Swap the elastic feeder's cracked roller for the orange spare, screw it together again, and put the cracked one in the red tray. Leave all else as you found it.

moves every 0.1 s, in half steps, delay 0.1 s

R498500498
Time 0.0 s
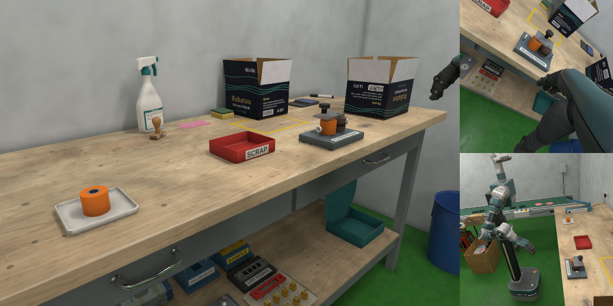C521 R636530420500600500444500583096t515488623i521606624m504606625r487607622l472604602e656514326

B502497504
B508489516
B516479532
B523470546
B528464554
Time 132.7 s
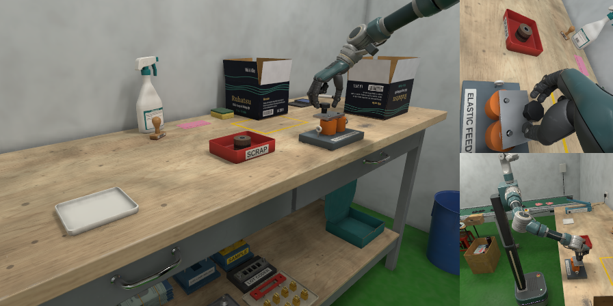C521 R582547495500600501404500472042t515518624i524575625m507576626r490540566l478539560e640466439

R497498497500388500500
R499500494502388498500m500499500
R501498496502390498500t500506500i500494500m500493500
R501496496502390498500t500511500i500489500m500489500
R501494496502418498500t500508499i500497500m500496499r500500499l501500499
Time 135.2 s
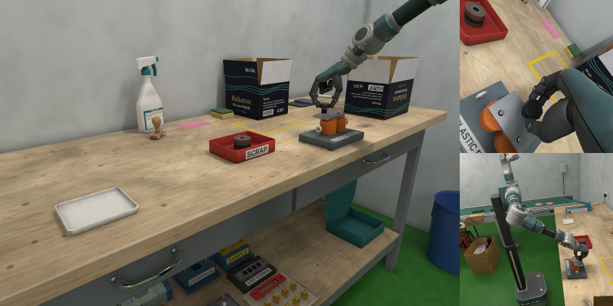C521 R582547495500600500413500549027t513527624i525569625m505568624r489543556l478542551e648450435

R502500489500538500500
R500500490498536500500
R499500488498534500500
R499500488500532500500
R497500488500532498500
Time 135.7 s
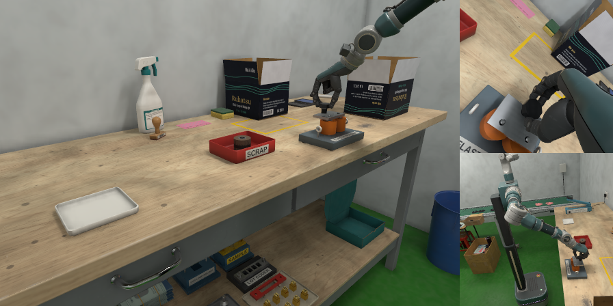C521 R582547495500600500433500574027t516527624i524570625m505568624r490543556l478542551e649448435

R497500488498534498500
R499500488498546500500
R499500488498562500500
R498500490500574500500
R498500490500588498500
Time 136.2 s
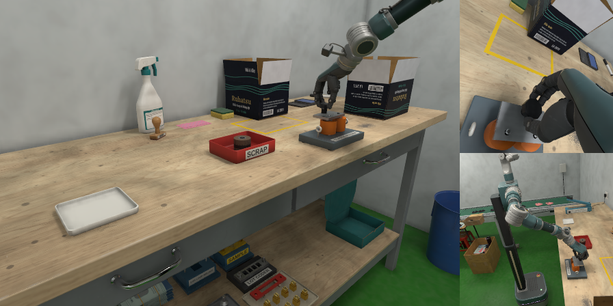C521 R582547495500600500475500597027t517527624i524570625m505568624r490543556l478542551e648452436

R498500492500602498500t503524492i498483495m501489497
R499500494498612498500
R497498495498614500500
R497498495500614500500t502525491
R499498496500614498500
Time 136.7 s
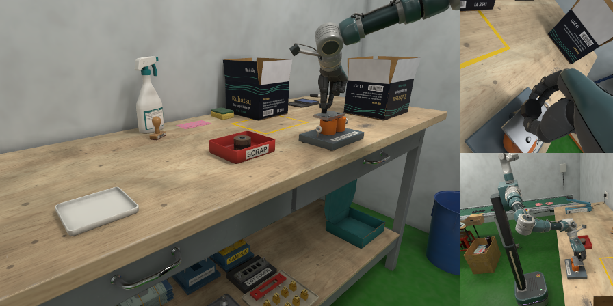C521 R582547495499600500567500574027t515526624i525569625m507568625r490543556l478542551e636473439

R499498496500614498500
R501498496500612498500
R501498496500496500500t511526492i497486496
Rt514526492
hold
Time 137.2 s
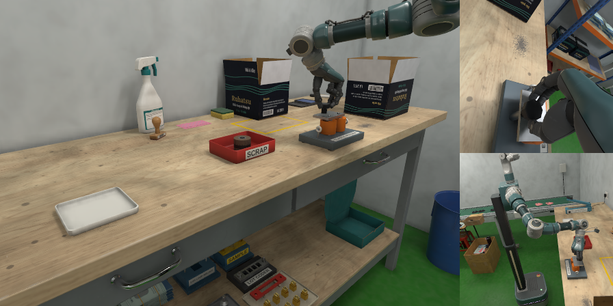C521 R582547494500600500591500542026t514526624i525568625m507565625r490543556l478542551e627481440

hold
hold
R500498498500500500500
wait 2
Rt509527491m499492497
hold
R501498496500500500500
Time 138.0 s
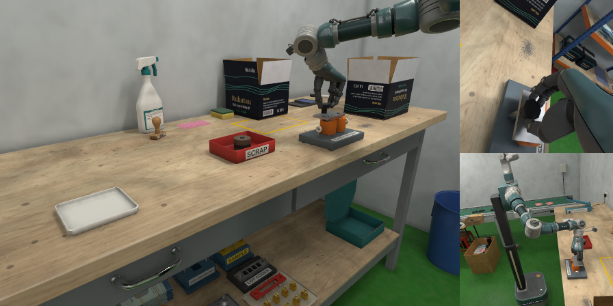C521 R582547494500600500591500542026t514526624i524568625m506565625r490543556l478542551e627481440

hold
Rt510527491i497484495
R500498498
Rt506517495i498490497m500495498
R498498500t501503500i500498500m500499500
R498498502502500502500t500499500i500501500m500501500
Rt500499500i500501500m500501500
R500492500
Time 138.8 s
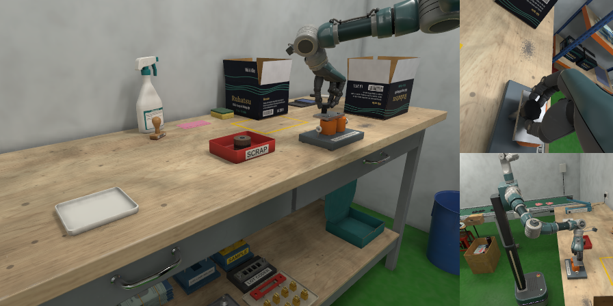C521 R582547495500600500591500542030t513523624i525570625m506567625r490543556l478542551e627481440

R500478498t501500500i500501500m500501500
R499460496500498500500t502495500i500506500m500507500r500499501l500499501
R503440493500496500500t502489500i500511500m500514500r500500503l500500503
R508424488500492500500t501485500i499515500m500517500r500499504l501498505
R514416480500486500500t500484500i499517500m500517500r500499503l501499503
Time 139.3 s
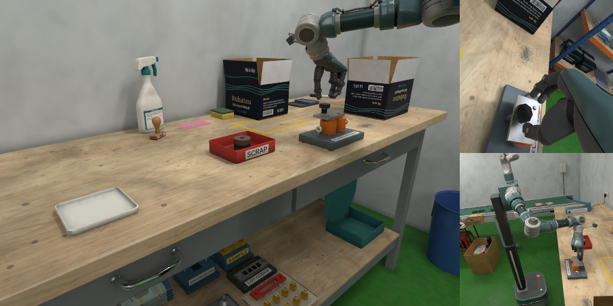C521 R582535494500600500589500545053t515513624i524581625m506581625r490543559l478541554e631476441

R521418475500480500500t500488500r501497504l501498504
R526424470500476500500i500505500r500498504l501499504
R524436470500474500500r500498503l501499503
R517454476500480500500r500500502l500500502
R509472484498488500500r500500502
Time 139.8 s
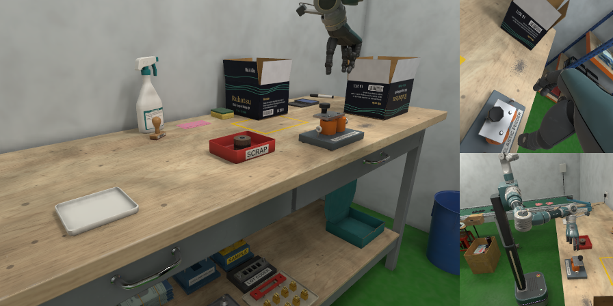C521 R588517488500600501578500562075t515501624i524592625m506591625r490539564l479539559e643458438

R502488491
Rt500501500
hold
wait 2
R501498496
R502498498
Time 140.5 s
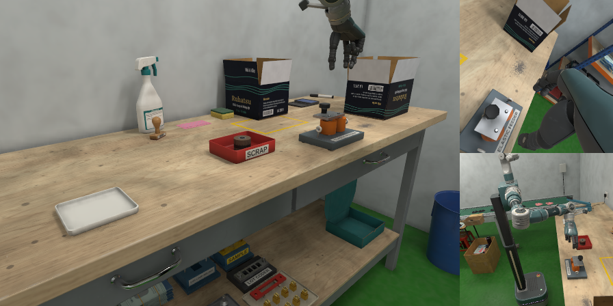C521 R588515487499600500577500564075t515502624i524592625m506591625r490540566l479539560e644457438

hold
hold
hold
hold
hold
hold
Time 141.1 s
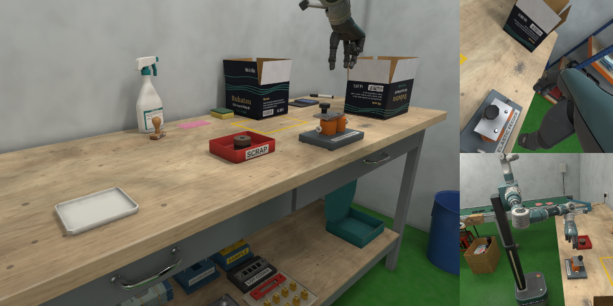C521 R588515487499600500577500564075t515502624i524592625m506591625r490540566l479539560e644456438

hold
hold
hold
hold
hold
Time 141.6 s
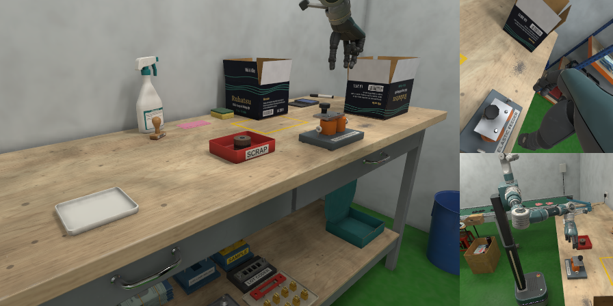C521 R588515487499600500577500564075t515502624i524592625m506591625r490540566l479539560e644456438

done
